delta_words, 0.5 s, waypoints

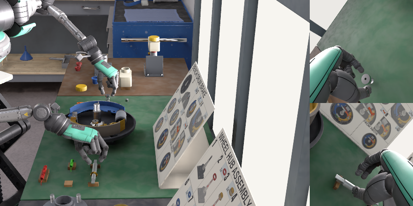R -175 750 1312, 27 96 -7, 96 -26 7, 22, tips 15 29 124, 24 65 125, 6 66 125, -10 40 66, -22 39 60. L -187 762 1900, -2 100 1, -92 -2 39, 18, tips 15 -24 125, 15 -70 125, 6 -43 74, -10 -40 66, -22 -39 60. Base. Camera 800, 1 39 92, 100 -2 0

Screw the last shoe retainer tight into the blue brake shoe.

R right 0 close 1t500500500i500500500m500500500r500500500l500500500 L down 6 tipaway 0 close 6t501494500i500504500m499500499r500500500l500500500 B500500500
